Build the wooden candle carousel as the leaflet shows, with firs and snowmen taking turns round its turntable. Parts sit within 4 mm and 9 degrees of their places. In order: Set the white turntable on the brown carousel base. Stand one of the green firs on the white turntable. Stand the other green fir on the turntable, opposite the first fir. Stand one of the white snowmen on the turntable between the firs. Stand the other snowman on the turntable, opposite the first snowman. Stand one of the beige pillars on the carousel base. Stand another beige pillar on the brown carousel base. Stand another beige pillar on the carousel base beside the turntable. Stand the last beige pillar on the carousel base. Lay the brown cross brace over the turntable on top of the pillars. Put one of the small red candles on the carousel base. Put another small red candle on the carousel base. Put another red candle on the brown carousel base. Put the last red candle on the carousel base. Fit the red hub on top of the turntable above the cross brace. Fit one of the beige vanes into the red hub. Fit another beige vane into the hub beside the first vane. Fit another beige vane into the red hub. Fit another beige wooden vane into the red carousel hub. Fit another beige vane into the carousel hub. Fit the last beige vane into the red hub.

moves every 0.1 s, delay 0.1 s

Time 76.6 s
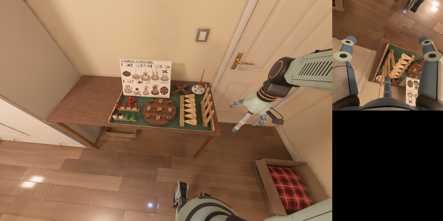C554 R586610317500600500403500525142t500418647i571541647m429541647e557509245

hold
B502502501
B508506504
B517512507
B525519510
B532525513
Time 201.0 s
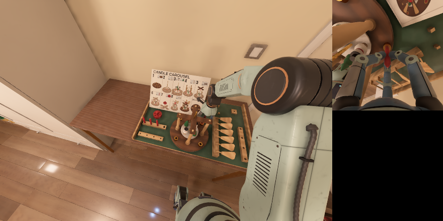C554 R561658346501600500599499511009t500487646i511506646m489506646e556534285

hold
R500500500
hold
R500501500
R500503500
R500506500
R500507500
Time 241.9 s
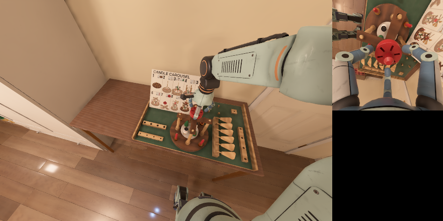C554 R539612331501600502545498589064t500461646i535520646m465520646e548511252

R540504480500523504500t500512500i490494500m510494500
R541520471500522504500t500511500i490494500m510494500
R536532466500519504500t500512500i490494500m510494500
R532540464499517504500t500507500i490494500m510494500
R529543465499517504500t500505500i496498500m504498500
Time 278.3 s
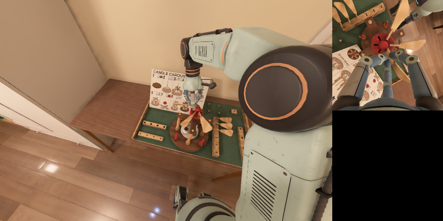C554 R530607335514594468406503467001t500494646i511507646m494504646e540524274

hold
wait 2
R500501500501501501500
R500502500502502502500
R501502500503503502500
R501503500503503501500
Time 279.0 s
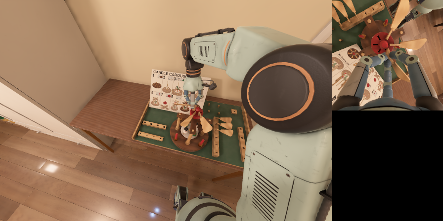C554 R530607336511595470405502470001t500494646i511507646m494504646e541523273

R501504501
R500504502
R500503502
R499502502
R499502502
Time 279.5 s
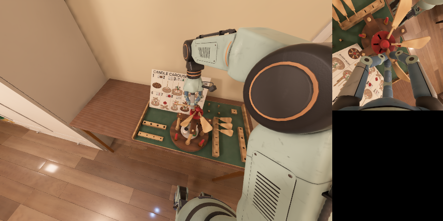C554 R530609336511595471404502471001t500494646i511507646m494504646e541523273

R499502502
R500502502
R500502501501500500500
R500501499505500499500
R499500497509501498500
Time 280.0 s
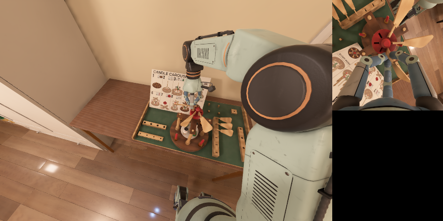C554 R530610337512596474404504471001t500494646i511507646m494504646e541523272

R499500495511501498500
R499500495513500497500
R498500495512501497500
R499501496509501498500
R500501498506500499500t500507496i491494495m508495495
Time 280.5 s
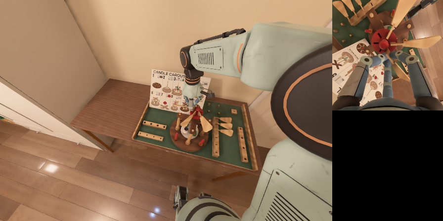C554 R530610335516598493404513475001t500494646i511507646m494504646e541516263

R500501499503500499500
Rt500508496i490494494m509494494
Rt500509495i489493493m511494493
Ri488493493
hold
